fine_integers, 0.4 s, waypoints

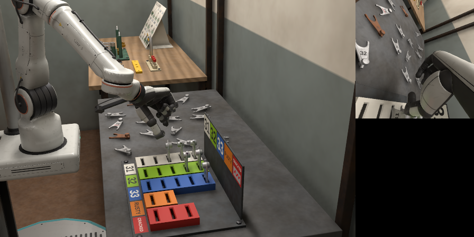R 489 -199 94, 48 -9 -87, 33 94 9, 30, tips 23 31 155, 23 102 157, 8 62 105, -14 58 92, -30 56 84. Base. Camera 290 -1461 665, 17 91 -38, 98 -20 -2
48853,-19892,9369,4761,25853,52,2987,2348,3084,15527,2304,10204,15692,834,6198,10529,-1430,5828,9225,-3018,5571,8425,0,0,0

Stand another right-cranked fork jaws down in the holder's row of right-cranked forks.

54643,-15668,5110,9399,28145,56,2982,2344,3090,15526,2300,10206,15654,833,6206,10516,-1430,5731,9342,-2966,5576,8421,-9,-8,0
